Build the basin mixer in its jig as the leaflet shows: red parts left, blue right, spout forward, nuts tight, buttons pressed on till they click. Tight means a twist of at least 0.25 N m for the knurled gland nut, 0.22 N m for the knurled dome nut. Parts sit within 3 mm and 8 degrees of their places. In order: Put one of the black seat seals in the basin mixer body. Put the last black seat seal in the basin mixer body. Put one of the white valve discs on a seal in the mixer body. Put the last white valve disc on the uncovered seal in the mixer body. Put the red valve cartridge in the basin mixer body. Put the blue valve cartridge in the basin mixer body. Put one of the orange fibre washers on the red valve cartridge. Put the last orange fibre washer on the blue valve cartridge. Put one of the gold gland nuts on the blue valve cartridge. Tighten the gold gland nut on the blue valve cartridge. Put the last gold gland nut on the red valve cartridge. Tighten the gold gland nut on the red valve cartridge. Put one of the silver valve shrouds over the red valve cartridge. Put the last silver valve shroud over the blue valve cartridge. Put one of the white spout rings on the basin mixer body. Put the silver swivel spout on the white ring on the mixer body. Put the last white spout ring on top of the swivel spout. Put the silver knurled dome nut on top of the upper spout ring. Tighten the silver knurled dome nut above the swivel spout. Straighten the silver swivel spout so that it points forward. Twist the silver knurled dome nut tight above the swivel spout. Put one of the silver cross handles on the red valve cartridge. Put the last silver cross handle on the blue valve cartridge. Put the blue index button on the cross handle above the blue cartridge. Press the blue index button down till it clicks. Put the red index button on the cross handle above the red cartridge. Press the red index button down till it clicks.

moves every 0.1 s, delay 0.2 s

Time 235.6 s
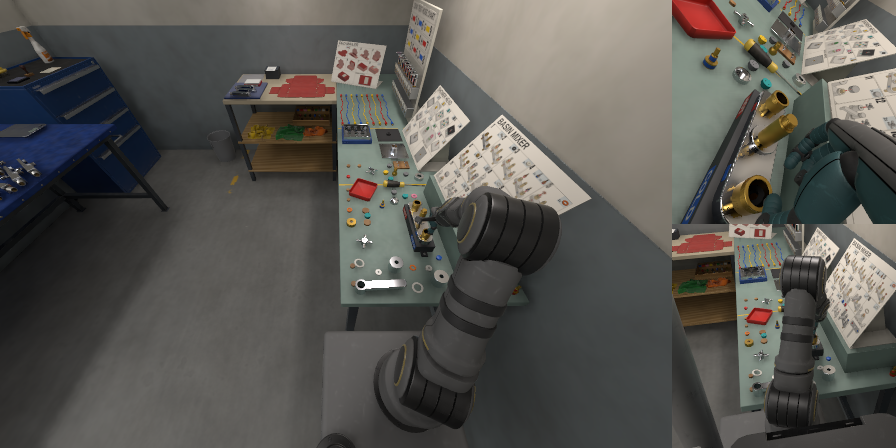C550 R584650375501600500529500596017t514519591i514560592m505536562e553555293 E500550

hold
hold
hold
Rt511506502i500506502m500500505
Rt531521500i500525506m499509526
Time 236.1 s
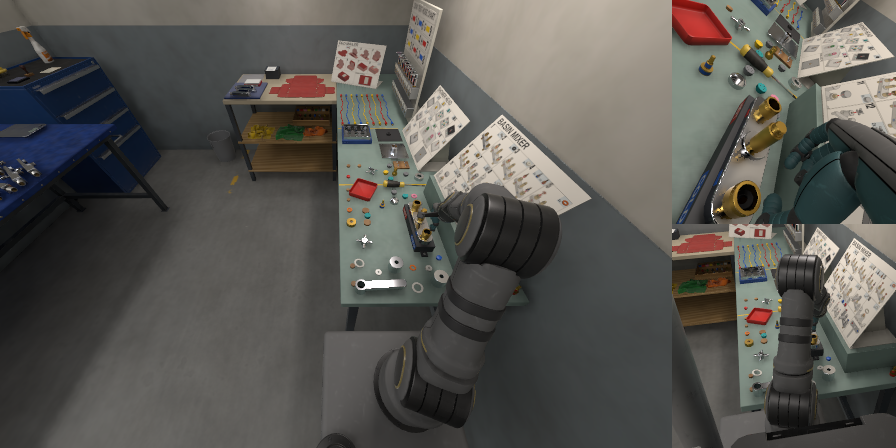C550 R584648375501600500529500596017t514519591i514560592m505536562e552555292 E500550

Rt540537491i504546499m498545543
Rt531549478i507546491m499581524
Rt506550471i507533485m500582495
Rt491536477i505513491
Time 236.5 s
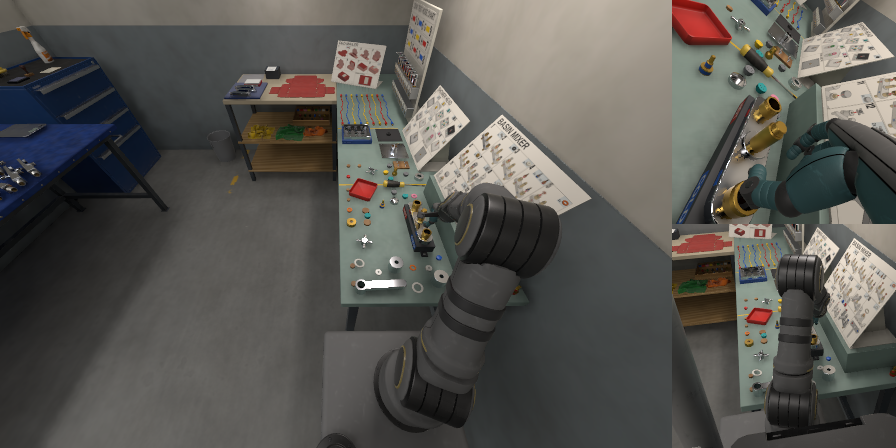C550 R584648375501600500529500596022t551543589i515596597m503560602e552555292 E500550

Rt493515488i503506495m500512492
Rt494503500i502500501m500494505
Rt495494509i502490509m500454518
Rt489488514i502484513m501419495
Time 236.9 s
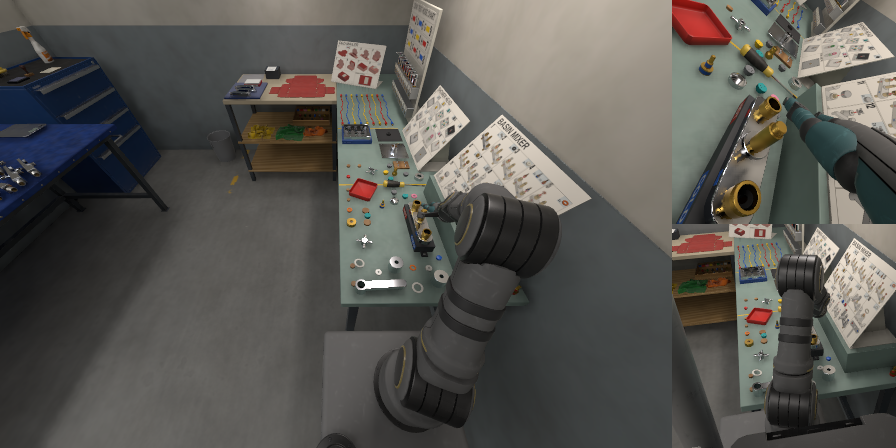C550 R584648375501600500529500596024t552585562i522618584m504624590e552555292 E500550

Rt482484513i502481514m501422461
Rt482487508i501484509m498457449
Rt487494502i500490505
Rt495497501
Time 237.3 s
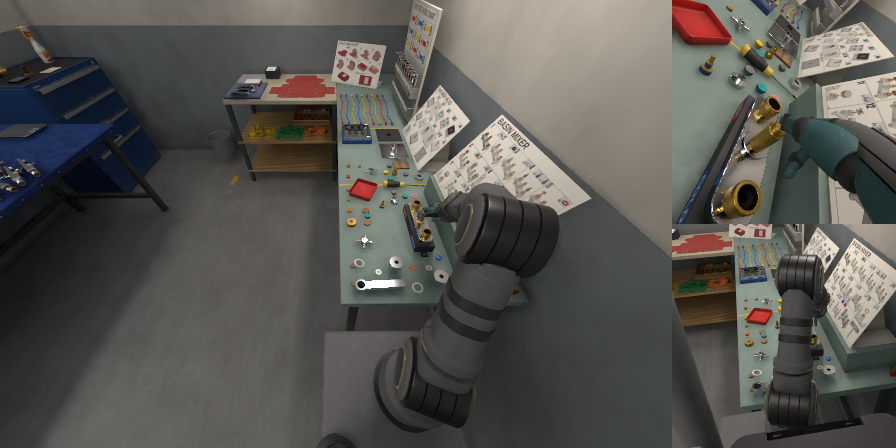C550 R584648375501600500529500596000t536572578i524601598m504536576e552555292 E500550

Rt499497501i500498501m500500496
R500500500t500497501
R500499496498500501500
R500499491495500502500e491499500
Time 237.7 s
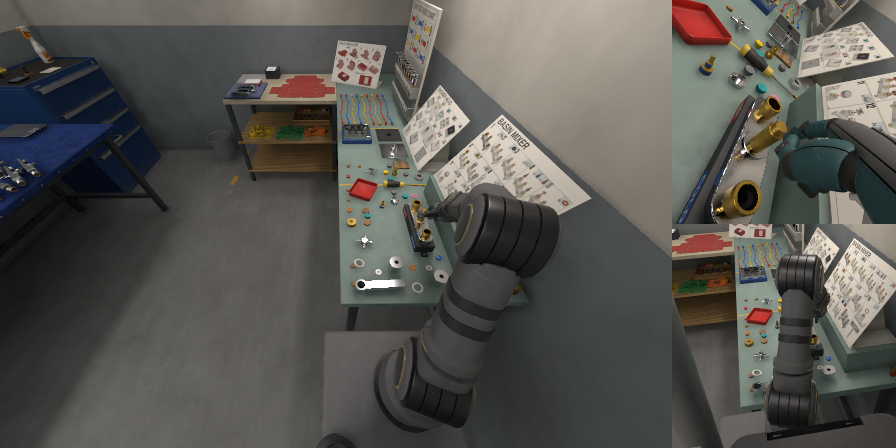C550 R584648375501600500529500596000t528567579i524593602m504534555e552555292 E500550

R500499483492500503500e490498499
R500500478490500504500e491497497
R500504474491501503500e496496493
R501508473493501502500
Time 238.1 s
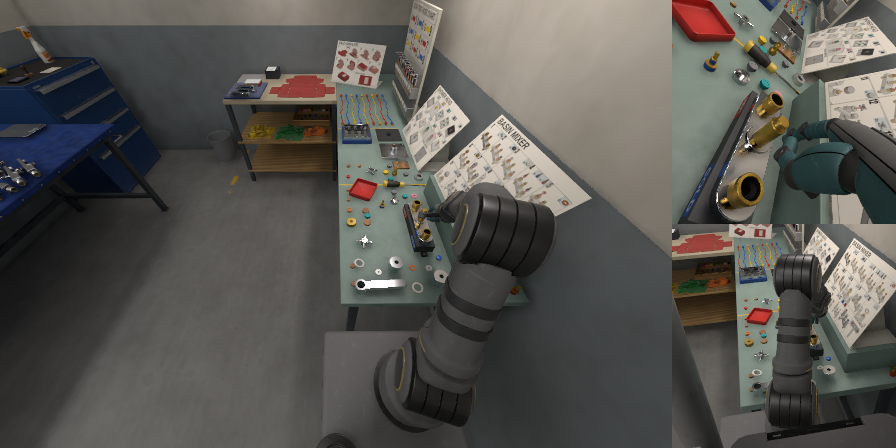C550 R584648370498600493529508595000t528565579i524592602m504534554e550554291 E500550

R501513478
R501515486
R500515493
R500514498
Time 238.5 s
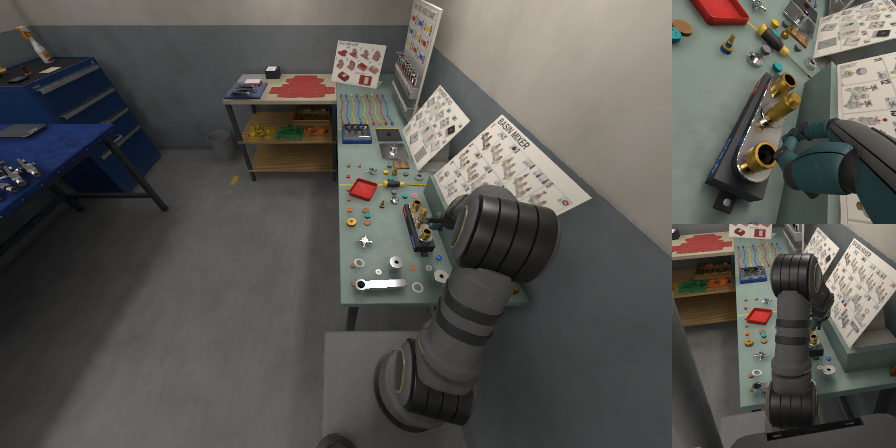C550 R584651363496599487530514595000t528565579i524592602m504534554e550553289 E500550

R500511500
R500510500
R500509500
R499509500
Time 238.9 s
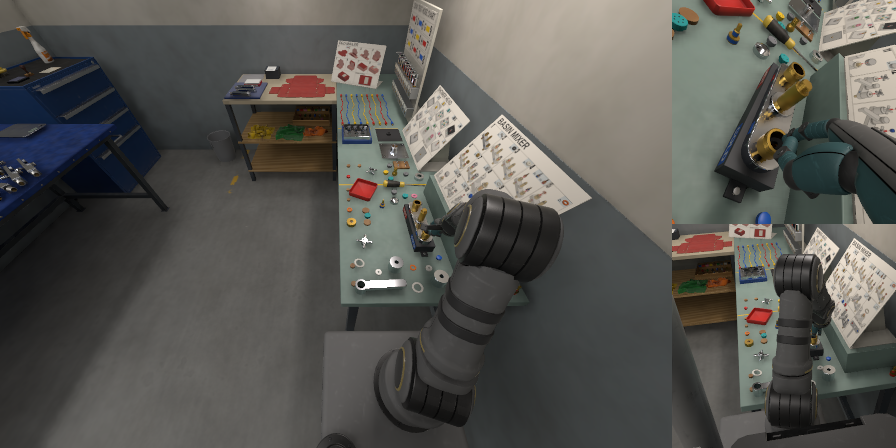C550 R584655362496599486529514595000t528565579i524592602m504534554e552554291 E500550

R498509501
R498509500
R498507500
hold
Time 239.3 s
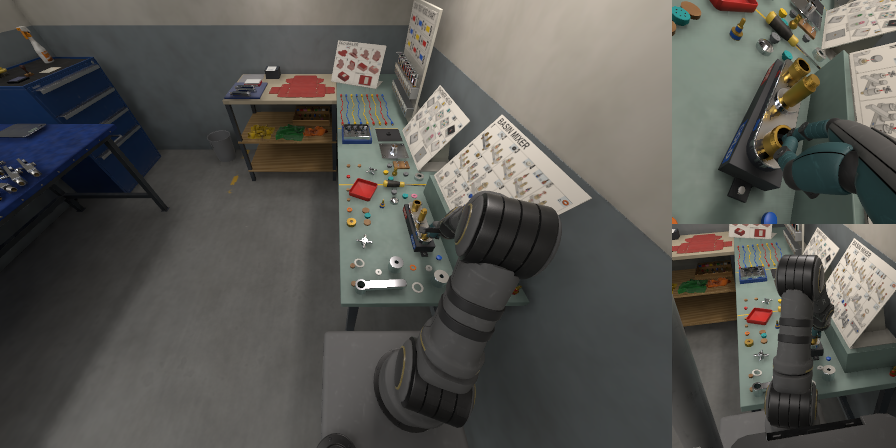C550 R583658362496599486529514595000t528565579i524592602m504534554e553555292 E500550

hold
hold
hold
hold
